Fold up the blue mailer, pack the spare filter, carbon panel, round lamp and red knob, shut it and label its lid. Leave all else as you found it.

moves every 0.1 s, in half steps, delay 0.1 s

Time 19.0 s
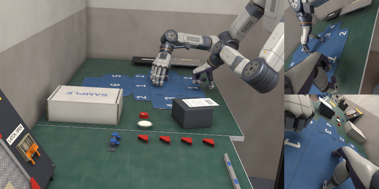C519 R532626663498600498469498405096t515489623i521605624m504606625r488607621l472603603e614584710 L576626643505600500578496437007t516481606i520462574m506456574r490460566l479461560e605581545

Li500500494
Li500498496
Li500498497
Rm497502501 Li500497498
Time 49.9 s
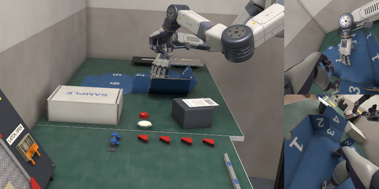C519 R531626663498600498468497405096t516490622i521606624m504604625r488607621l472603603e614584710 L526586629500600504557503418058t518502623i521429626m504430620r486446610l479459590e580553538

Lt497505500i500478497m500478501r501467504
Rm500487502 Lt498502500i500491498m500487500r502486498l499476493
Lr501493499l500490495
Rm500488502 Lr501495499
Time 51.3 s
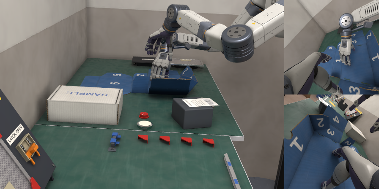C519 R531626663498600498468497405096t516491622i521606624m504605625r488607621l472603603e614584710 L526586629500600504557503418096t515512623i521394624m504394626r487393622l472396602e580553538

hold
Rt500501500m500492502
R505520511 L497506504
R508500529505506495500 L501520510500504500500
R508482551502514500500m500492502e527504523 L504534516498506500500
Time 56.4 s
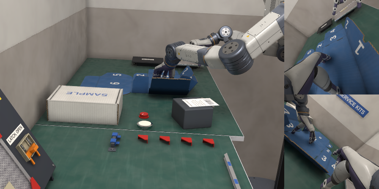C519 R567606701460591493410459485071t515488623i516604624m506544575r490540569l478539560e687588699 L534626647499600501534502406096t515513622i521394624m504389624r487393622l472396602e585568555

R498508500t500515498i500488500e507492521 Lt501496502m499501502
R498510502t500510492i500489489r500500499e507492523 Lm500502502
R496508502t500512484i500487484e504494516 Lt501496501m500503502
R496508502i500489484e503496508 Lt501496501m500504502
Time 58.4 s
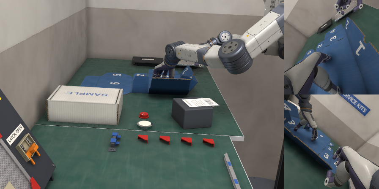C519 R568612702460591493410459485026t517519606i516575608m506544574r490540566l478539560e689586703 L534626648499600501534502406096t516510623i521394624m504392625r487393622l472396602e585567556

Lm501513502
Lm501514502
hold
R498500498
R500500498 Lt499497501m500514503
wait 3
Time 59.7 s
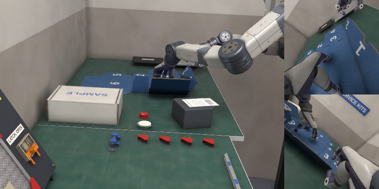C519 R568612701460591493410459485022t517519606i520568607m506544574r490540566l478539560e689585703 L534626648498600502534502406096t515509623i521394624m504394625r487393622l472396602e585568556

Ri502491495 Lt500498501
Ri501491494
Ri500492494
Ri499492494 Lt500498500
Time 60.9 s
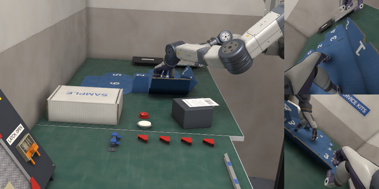C519 R568612701460591493410459485009t517519606i521541582m506544574r490540566l478539560e689585703 L534626648498600502534502406096t516509623i521394624m504394625r487393622l472396602e585568556

Ri499497492
Ri500498492
Ri500498492 Lt500499500
Ri500500494
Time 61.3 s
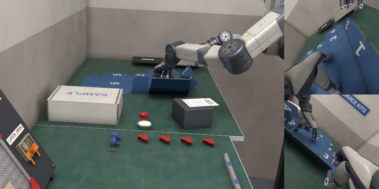C519 R568612701460591493410459485007t517519606i520538572m506544574r490540566l478539560e689585703 L534626648498600502534502406096t515509623i521394624m504394625r487393622l472396602e585568556

Ri500501495
Ri500502497 Lt500499500
Ri500502497
Ri501503498
R482518500i501502498
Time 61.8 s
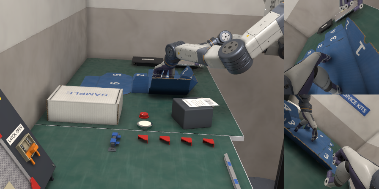C519 R568612701460591493410459485008t517519606i520540565m506544574r490540566l478539560e689585703 L534626648498600502534502406096t515509623i521394624m504394625r487393622l472396602e585568556

R458546501
R446544501500494500500
R447518498500486498500
R445490493501478494500e430508555
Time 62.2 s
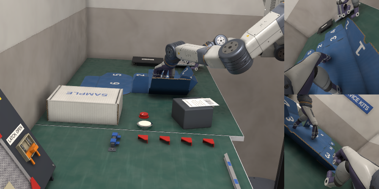C519 R560619702460591492410459482009t517519606i521542564m506544574r490540566l478539560e680588707 L534626648498600502534502406096t515509623i521394624m504394625r487393622l472396602e585568556

R438476488504470487500e407506562 Lt500498501
R435472476506466483500e393502564 Lm501510502
R437476466508466481500
R448482456508466485500 Lt501499500
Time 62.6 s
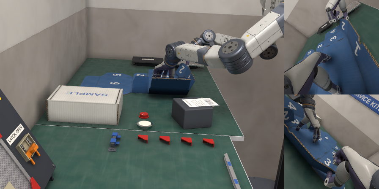C519 R548615698471595488413468462010t517518607i521542564m506544574r490540566l478539560e660589720 L534626648498600502534502406096t515509623i521394624m504394625r487393622l472396602e585568556

R462484450507464489500
R477488442503462494500
R488490439500460498500
R501496439498460500500
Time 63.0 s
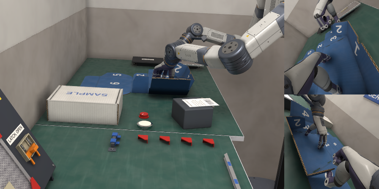C519 R542612687481597486424476440010t516518607i521542564m506544574r490540566l478539560e645587725 L534626648498600502534502406096t516509623i521394624m504394625r487393622l472396602e585568555

R510498438498462500500
R521504441500462500500e477500495
R531508444500462500500 Lt500499500
R536512449500462500500
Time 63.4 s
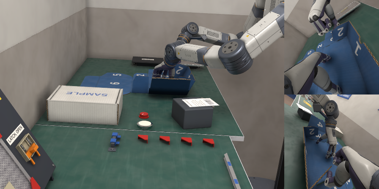C519 R546612673486597480447476419010t516518607i521542564m506544574r490540566l478539560e640586725 L534626648498600502534502406096t516509623i521394624m504394625r487393622l472396602e585568555

R541516457500462498500
R544522466500462498500 Lm500510502
R547524474498462500500
R536520483498470500500
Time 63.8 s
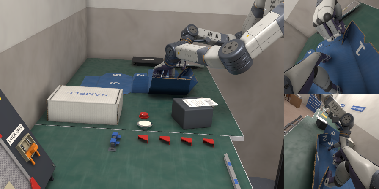C519 R555615666492597478467476409009t516518607i521542564m506544574r490540566l478539560e639585726 L534626648498600502534502406096t516509623i521394624m504394625r487393622l472396602e585568555

R517510492
hold
hold
hold
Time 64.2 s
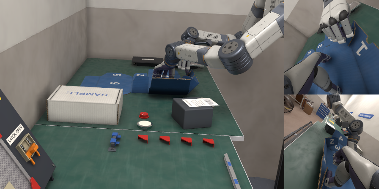C519 R558616664494597476477475406009t516518607i521542564m506544574r490540566l478539560e639585726 L534626648498600502534502406096t515509623i521394624m504394625r487393622l472396602e585568555

hold
R469482526500510500500 Lm500509501
R442462552500522500500
R440448572500528500500
R457450576502528498500e497484525
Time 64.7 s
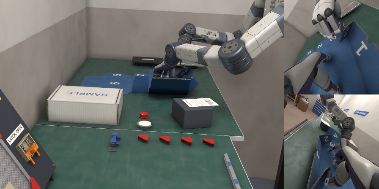C519 R550610673491597477465475410009t516518606i521542564m506544574r490540566l478539560e636583729 L534626648499600502534502406096t515509623i521394624m504394625r487393622l472396602e585568556

R467454579502530500500 Lm500509502
R467470575504530498500
R447500563507532495500
R423528548511532495500
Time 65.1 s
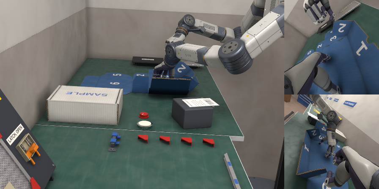C519 R543604688488598482446479419009t516518606i521542564m506544574r490540566l478539560e636580733 L534626648498600501534502406096t515509623i521394624m504394625r487393622l472396602e585568556

R408544540515534492500
R408548536515534492500
R408548536515534492500 Lm501509503
R408548538515534492500
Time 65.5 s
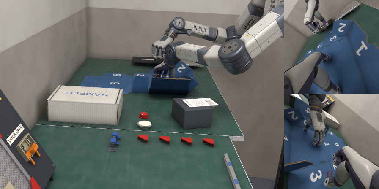C519 R524613697492599494427490432009t517518606i521542564m506544574r490540566l478539560e624579728 L534626648499600501534502406096t515509623i521394624m504393625r487393622l472396602e585568556

R408546538517534492500
R406548538517534494500
R406548538515534494500
R414544535515530494500
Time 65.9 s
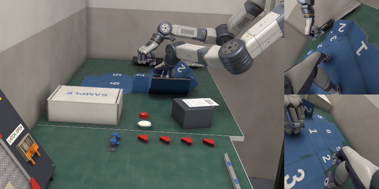C519 R506622706497600506413501451009t517518606i521542564m506544575r490540566l478539560e608576721 L534626647498600502534502406096t516509623i521394624m504394626r487393622l472396602e585568555

R444528521510520497500
R477514507506508499500 Lm500509502
hold
hold
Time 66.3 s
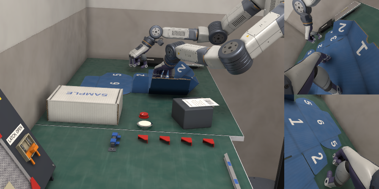C519 R499626709500599510409504460009t517518606i521542564m506544575r490540566l478539560e601573717 L534626647498600502534502406096t516509623i521394624m504394626r487393622l472396602e585568555

Lm500509501
hold
hold
R498504500
hold
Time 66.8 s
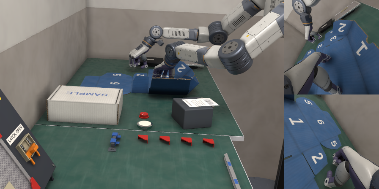C519 R499626709500599511409504459009t517518606i521542564m506544575r490540566l478539560e601573717 L534626648498600502534502406096t515509623i521394624m504394625r487393622l472396602e585568556

Lt501499500
hold
Lm500509502
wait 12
Lm500509503
hold
hold
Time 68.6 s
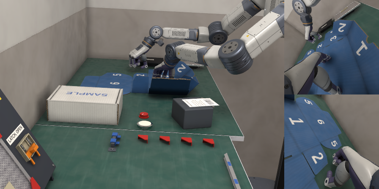C519 R499626709500599511409504459009t517518606i521542564m506544575r490540566l478539560e601573717 L534626647498600502534502406096t516509623i521394624m504394626r487393622l472396602e585568555

hold
hold
R498524496504500500500
R497540492506500499500 Lm500509501
R499538488506500499500
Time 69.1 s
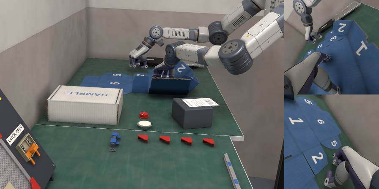C519 R499629709500599512409505459009t517518606i521542564m506544575r490540566l478539560e601574715 L534626647498600502534503406096t516509623i521394624m504394626r487393622l472396602e585568555

R498518486
R498506484
R500506484496500499500 Lm501509502
R499504490484500500500
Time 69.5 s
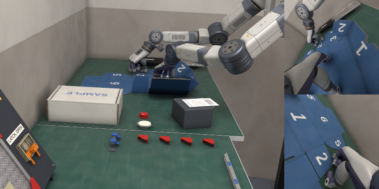C519 R499631706500599514409506459009t515519606i521542564m506544575r490540566l478539560e601574714 L534626648498600502534502406096t516509623i521394624m504394625r487393622l472396602e585568556

R499502494470500500500t501500500
R500500496462500499500
R497498494460500499500
R497496494460502499500
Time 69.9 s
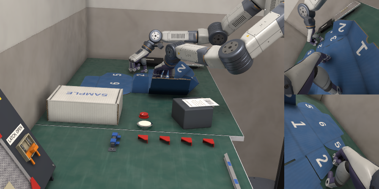C519 R499631705500600494409498459009t513518606i521542564m506544575r490540566l478539560e600573715 L534626648498600502534502406096t516509623i521394624m504394625r487393622l472396602e585568555

R497492492460502499500
R497488494464500500500
R497486494468500502500 Lm500507502
R497484492478500501500 Lt499499501m500506502
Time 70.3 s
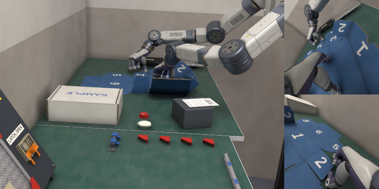C519 R499628704500595468409487461009t514518606i521542564m506544575r490540566l478539560e597571714 L534626647498600502534502406096t516509623i521394624m504395625r487393622l472396602e585568555

R497482490
R499478488500500498500 Lt499499500m500505502
R498476486506500499500
R498472480508500499500 Lt499499500m500504502
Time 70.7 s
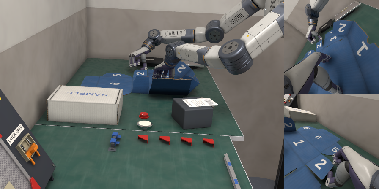C519 R499623702500593464409485462009t514519606i521542564m506544575r490540566l478539560e598571715 L534626647498600502534502406096t516509623i521394624m504396626r487393622l472396602e585568555

R499470476508502499500 Lm500504501
R498472470506502499500 Lm501503501
R498474466506500499500
R497476462506500499500 Lt499499500m501502501
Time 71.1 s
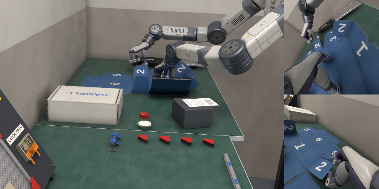C519 R499618699500595468409487462009t514519606i521542564m506544575r490540566l478539560e600573715 L534626647498600502534502406096t516509623i521394624m504396625r487393622l472396602e585568555

R499480456508500501500
R498484452510500501500
R498488452510500501500 Lm500502502
R498494452508500499500
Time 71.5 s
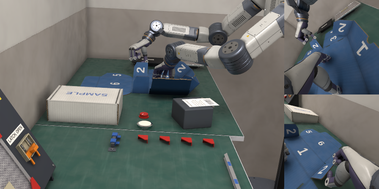C519 R499613690500597475409489461009t516519606i521542564m506544575r490540566l478539560e601575713 L534626647499600502534502406096t516508623i521394624m504395625r487393622l472396602e585568555

R498504448506500499500 Lm500502502
R498516448510500499500 Lm500501501
R498528450516500500500
R498540452518500500500
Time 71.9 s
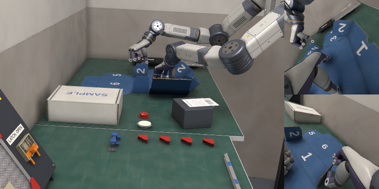C519 R499614680500598481409492460009t516519606i521542564m506544575r490540566l478539560e601576708 L534626647498600502534502406096t515508623i521394624m504395626r487393622l472396602e585568555

R499546458518500500500
R498548464520500500500
R497546472518500502500 Lm500500501
R498542480514500500500
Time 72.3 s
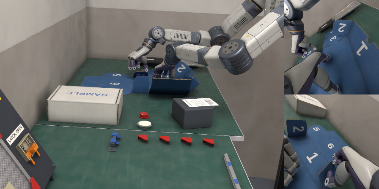C519 R499623672500600495409498459009t516519606i521542564m506544575r490540566l478539560e600578702 L534626647498600502534502406096t515508623i521394624m504395625r487393622l472396602e585568555

R499536488e496496499
R497522494504500500500e495494507
Lm500500501
R498506500
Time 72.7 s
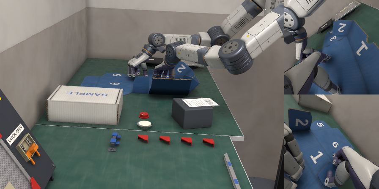C519 R499628670500600500409500459009t516519606i521542564m506544575r490540566l478539560e599577702 L534626647498600502534502406096t515508623i521394624m504394625r487393622l472396602e585568555

hold
Lm501499501
hold
R498502502
R497470521 Lt500501500
R497434543 Lt500501500
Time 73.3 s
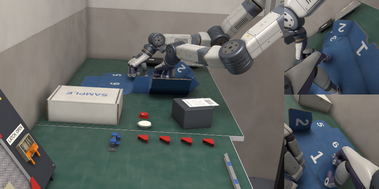C519 R499626671500600500409500459009t516519606i521542564m506544575r490540566l478539560e599577703 L534626647499600502534502406096t516508623i521394624m504394625r487393622l472396602e585568555

R497420569 Lt500501500m500499501
R497436587 Lt499500500
R497464601 Lm500498501
R497490609
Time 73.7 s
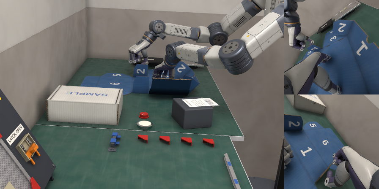C519 R499613687500600500409500459009t516519606i521542564m506544575r490540566l478539560e600573714 L534626647498600502534502406096t516508623i521394624m504394625r487393622l472396602e585568555

R521514602502498500500 Lm500498501
R548528591504494500500
R565534585506490499500
R567534582508490499500 Lm499498500
